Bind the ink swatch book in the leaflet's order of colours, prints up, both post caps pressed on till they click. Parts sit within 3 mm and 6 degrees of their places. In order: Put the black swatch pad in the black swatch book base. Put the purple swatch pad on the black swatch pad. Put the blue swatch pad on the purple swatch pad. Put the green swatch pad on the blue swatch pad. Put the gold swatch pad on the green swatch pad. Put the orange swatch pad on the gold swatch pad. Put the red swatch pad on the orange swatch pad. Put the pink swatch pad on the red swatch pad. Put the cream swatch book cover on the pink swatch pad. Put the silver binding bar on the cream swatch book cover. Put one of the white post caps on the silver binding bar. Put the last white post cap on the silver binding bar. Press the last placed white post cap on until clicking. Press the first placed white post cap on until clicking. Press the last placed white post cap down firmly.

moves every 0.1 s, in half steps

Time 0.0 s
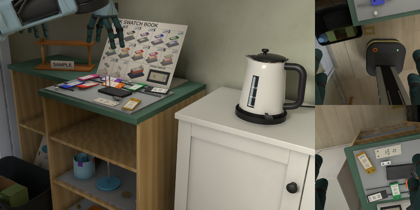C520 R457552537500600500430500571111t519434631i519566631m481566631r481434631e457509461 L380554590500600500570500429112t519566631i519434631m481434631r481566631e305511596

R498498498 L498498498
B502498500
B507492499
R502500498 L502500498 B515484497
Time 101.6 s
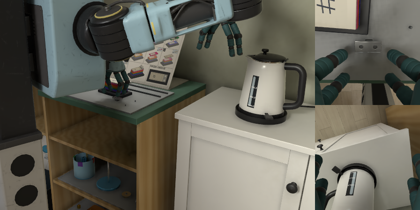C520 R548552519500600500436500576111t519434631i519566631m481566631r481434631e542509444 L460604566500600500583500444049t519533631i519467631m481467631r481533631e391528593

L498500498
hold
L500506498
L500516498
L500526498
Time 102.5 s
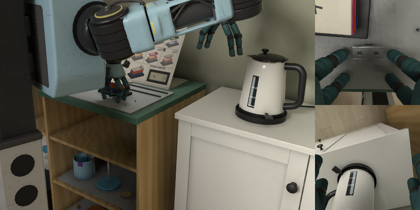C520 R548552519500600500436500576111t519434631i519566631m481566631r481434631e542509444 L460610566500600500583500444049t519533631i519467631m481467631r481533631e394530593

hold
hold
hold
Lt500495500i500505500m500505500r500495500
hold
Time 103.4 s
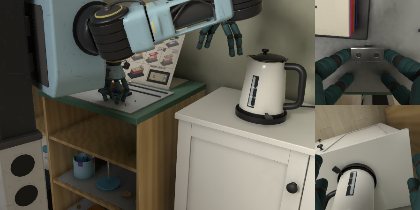C520 R548552519500600500436500576111t519434631i519566631m481566631r481434631e542509444 L460611566500600500583500444040t519528631i519472631m481473631r481527631e394530593

L498498498t500486496i500519494m500518494r500482494
L500488498t500489497i500518495m500511496r500489496
L500476500t500490498i500515497m500502500r500498500
L500452500t500493499i500512498m500494503r500505503
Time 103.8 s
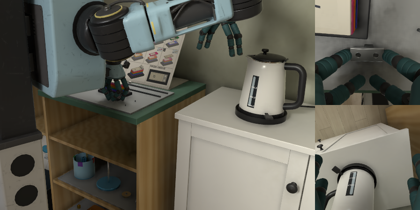C520 R548552519500600500436500576111t519434631i519566631m481566631r481434631e542509444 L460610566500600500583500444037t519526631i519473631m481489626r481511626e393530593

L498432502500494500500t500495499i500509498m500492503r500508503
L496418513500478500500t500496499i500507498m500492502r500508502
L491416523500460500500t500497500i500506499m500493502r500507502
L487432540500436500500i500505499m500495501r500505501
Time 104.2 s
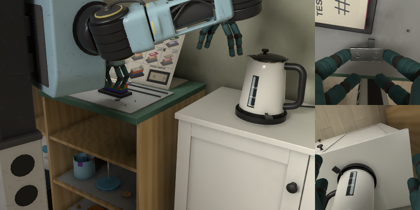C520 R548552519500600500436500576111t519434631i519566631m481566631r481434631e542509444 L460599567500600500587500450038t519526631i519472631m481482629r481518629e389526592

L485452555500418500500t500497500m500496501r500504501
L485474563498406502500i500504500m500497501e467492493
L483490565500400502500t500497500r500503501
L483496565500398502500t500498499m500498500
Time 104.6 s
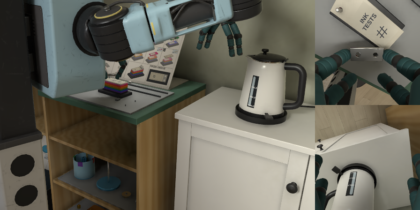C520 R548552519500600500436500576111t519434631i519566631m481566631r481434631e542509444 L457591578500600500600500505039t519526631i519471631m481477631r481523631e382525591

L483498565500400500500i500504499r500502500
L483498563500402500500
L484500559502408500500t500497500i500505499r500499500
L486502546502424502500t500494499i500510498m500505499r500494499
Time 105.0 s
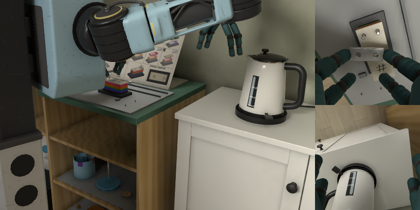C520 R548552519500600500436500576111t519434631i519566631m481566631r481434631e542509444 L455591588500600499584500555039t519527631i519472631m481476630r481524631e378526589

L491504534502444502500t500491498i500515496m500510497r500489497
L495510519500468500500i500514497m500509498r500491498
L497514508500486500500t500494499i500510498m500503500r500498499
Lt500495499i500508498m500497501r500503500
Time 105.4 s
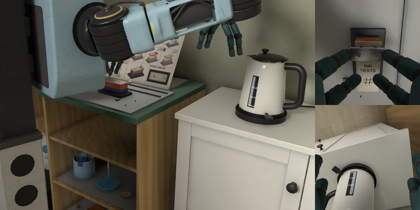C520 R548552519500600500436500576111t519434631i519566631m481566631r481434631e542509444 L453592594500600499562501579037t519526631i519472631m481484629r481515629e377527589

Lt500496499i500507498m500495501r500506501
L500500498502500500500t500497499i500505499m500495501r500505501
Lt500497500m500496501r500505501
Lt500497500i500504500m500496501
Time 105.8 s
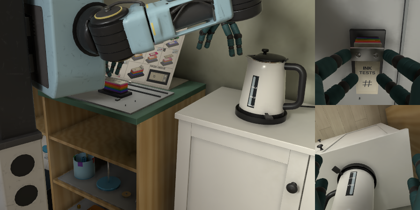C520 R548552519500600500436500576111t519434631i519566631m481566631r481434631e542509444 L453593595500600500561500579038t519526631i519472631m481479630r481521630e377527589

Li500505499m500492501r500508501
Lm500492501r500509501
Lm500492501r500509501
Lm500493500r500507500
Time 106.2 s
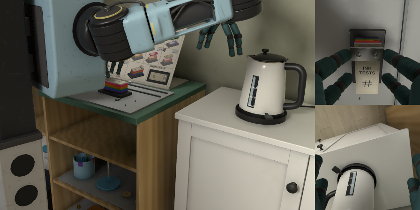C520 R548552519500600500436500576111t519434631i519566631m481566631r481434631e542509444 L453593595500600500561500579038t519526631i519472631m481471631r481530631e377527589

hold
hold
hold
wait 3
L503502493
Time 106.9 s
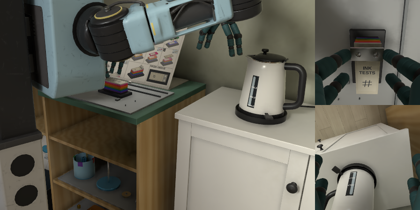C520 R548552519500600500436500576111t519434631i519566631m481566631r481434631e542509444 L453593595500600500561500579038t519527631i519472631m481466631r481534631e377527589

L507506493
L507510493500502500500
L503510495
L499508496
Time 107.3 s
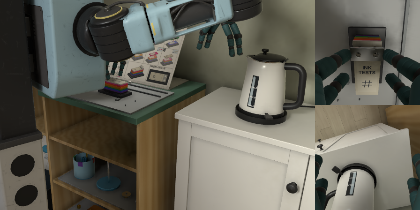C520 R548552519500600500436500576111t519434631i519566631m481566631r481434631e542509444 L454595594500600500562500579038t519527631i519472631m481466631r481534631e379527590

L498506498
L498506498
L500508498
L500512498
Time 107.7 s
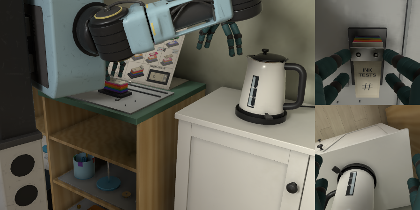C520 R548552519500600500436500576111t519434631i519566631m481566631r481434631e542509444 L454597594500600500562500578038t519527631i519472631m481466631r481534631e379528590

L500514498
L500512498
hold
hold
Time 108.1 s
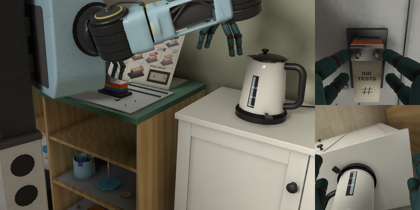C520 R548552519500600500436500576111t519434631i519566631m481566631r481434631e542509444 L454599594500600500562500578038t519527631i519472631m481466631r481534631e379528590

hold
Lt500498499i500504499
Lt500499500i500501500
Lt500501500i500499500m500499500r500501500
Lt500502500i500497500
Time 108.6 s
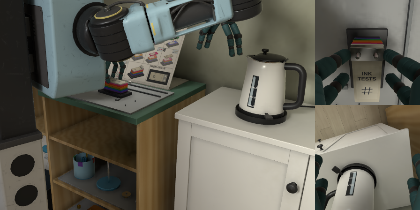C520 R548552519500600500436500576111t519434631i519566631m481566631r481434631e542509444 L454599594500600500562500578040t519527632i519471631m481466631r481534631e379528590

Lt500502500i500498500m500502500r500498500
Lm500503500r500497500
L500496498t500504500i500499500
L498480498t500503500e504490499
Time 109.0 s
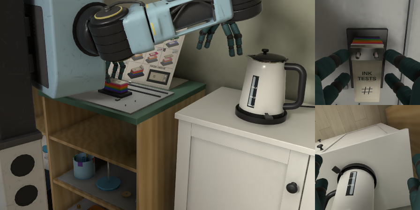C520 R548552519500600500436500576111t519434631i519566631m481566631r481434631e542509444 L454599594500600500562500578044t519530631i519469631m481468631r481532631e379528590

L500464498
L500460502500508500500
L505466509500520500500
L511478523500540502500
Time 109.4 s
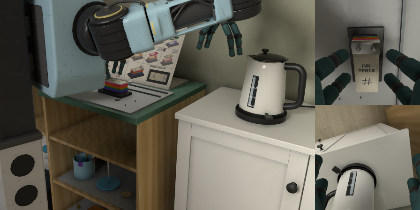C520 R548552519500600500436500576111t519434631i519566631m481566631r481434631e542509444 L454593595500600500566500576046t519532631i519469631m481469631r481532631e379526590

L519488536500562500500
L527496545500580500500
L530498552500592500500
L530498554502598500500e540490509
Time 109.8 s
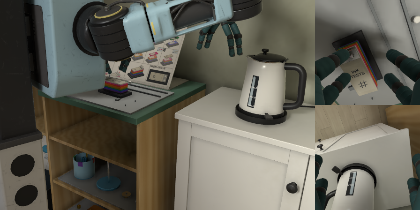C520 R548552519500600500436500576111t519434631i519566631m481566631r481434631e542509444 L458591601499600499588501547047t519532631i519469631m481469631r481532631e384526591

L530500556502600498500
L530506556502600498500
L530516556502598498500
L528538553502594500500
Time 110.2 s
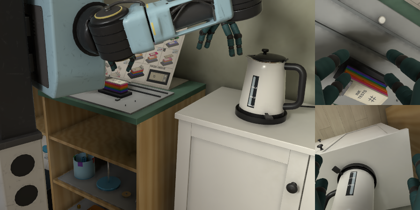C520 R548552519500600500436500576111t519434631i519566631m481566631r481434631e542509444 L464593612500600499598500481047t519532631i519469631m481469631r481532631e391525592

L525558547502586500500
L519560536502566498500
L512548525502544498500
L504528514502524498500
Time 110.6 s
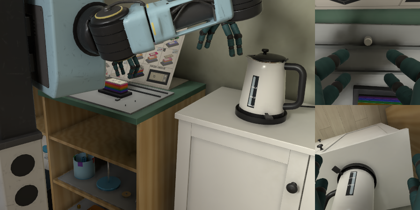C520 R548552519500600500436500576111t519434631i519566631m481566631r481434631e542509444 L468602620499600499582500442047t519532631i519469631m481469631r481532631e398528593

L501512504
hold
L500500498502500500500
hold
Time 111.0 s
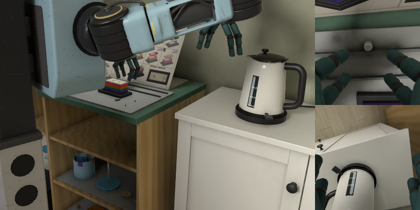C520 R548552519500600500436500576111t519434631i519566631m481566631r481434631e542509444 L468604620500600500579500438047t519532631i519469631m481469631r481532631e399529593

Lt500494499i500506500m500506500r500495500
L500502498t500487499i500512500m500512500r500489500
L499504496t500489500r500488500
Lt500497499i500505499m500505499r500495499
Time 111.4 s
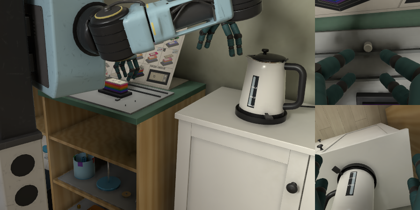C520 R548552519500600500436500576111t519434631i519566631m481566631r481434631e542509444 L468604620500600500579500438027t519521631i519478631m481477631r481523631e399529593

L500502498t500498500i500503500m500504500r500497500
L500506498t500497499i500504499m500504499r500497499
L500514498t500495500i500507499m500506499r500494499
L500522498t500500501i500501500m500501500r500499500
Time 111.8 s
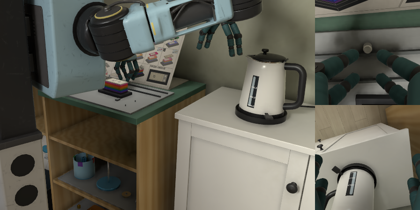C520 R548552519500600500436500576111t519434631i519566631m481566631r481434631e542509444 L468606620500600500579500438020t519518630i519482630m481482630r481519630e399530593

L498526498t500498500i500505499m500505499r500495499
L498526498t500501500i500497501m500498501r500501501
L500520498t500501500
hold
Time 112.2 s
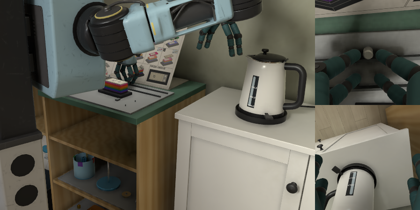C520 R548552519500600500436500576111t519434631i519566631m481566631r481434631e542509444 L468611621500600500579500438019t519518631i519483631m481483631r481518630e400532593

hold
hold
hold
Lt500496500i500505500m500505500r500496500
hold
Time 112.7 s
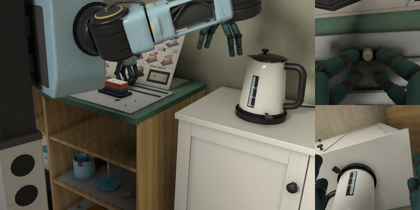C520 R548552519500600500436500576111t519434631i519566631m481566631r481434631e542509444 L468611621500600500579500438018t519517631i519483631m481483631r481517631e400532593

Lt500496500i500505500m500505500r500496500
Lt500496500i500505500m500505500r500496500
Lt500496500i500505500m500505500r500496500
Lt500496500i500505500m500505500r500496500
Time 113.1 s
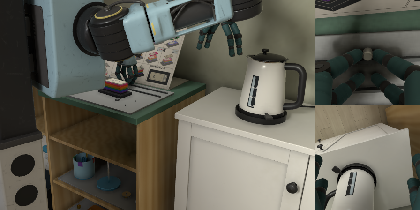C520 R548552519500600500436500576111t519434631i519566631m481566631r481434631e542509444 L468611621500600500579500438010t519513631i519487632m481489631r481512631e400532593

Lt500501500i500500499m500505500r500496500
Li500500499m500505500r500496500
Lm500505500r500496500
Lr500496500
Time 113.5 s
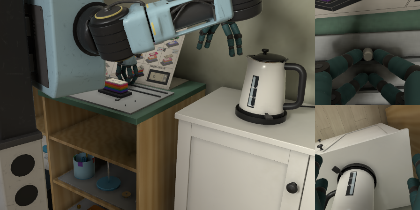C520 R548552519500600500436500576111t519434631i519566631m481566631r481434631e542509444 L468611621500600500579500438012t519515631i519486631m481494631r481508631e400532593

Lr500495500
Lt500496499i500505498m500505497r500496498
Lt500495498i500508497m500507496r500494496
Lr500494497
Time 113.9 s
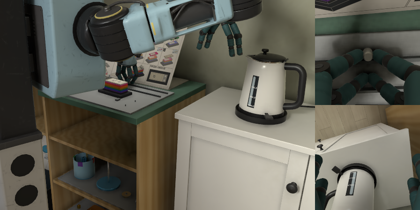C520 R548552519500600500436500576111t519434631i519566631m481566631r481434631e542509444 L468611621500600500579500438009t519513631i519488631m481495631r481507631e400532593

L498494498m500507497
L497484496t500496499
L497466496i500506498
L497442494
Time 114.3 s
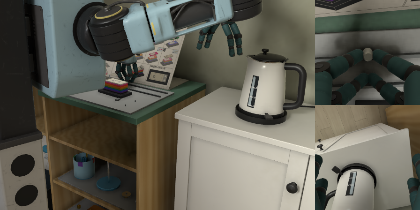C520 R548552519500600500436500576111t519434631i519566631m481566631r481434631e542509444 L468608620500600500579500438009t519513631i519488631m481495631r481507631e400531593

L490424483e480470499
L475414467e457466496
L455422442
L436440418
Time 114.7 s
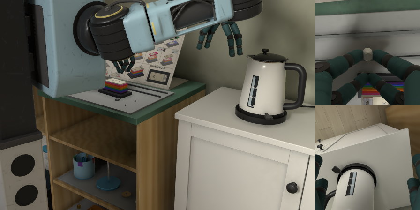C520 R548552519500600500436500576111t519434631i519566631m481566631r481434631e542509444 L463594614501600501579500438009t519513631i519488631m481495631r481507631e392526593

L424462404
L421482396
L428494405
L445500425
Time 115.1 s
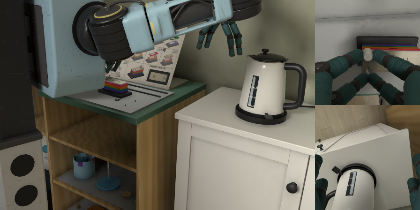C520 R548551519500600500436500576111t519434631i519566631m481566631r481434631e542509444 L451591597501600501579500438009t519513631i519488631m481495631r481507631e376527589

L463504451
L480508473
L492508487
L497506494
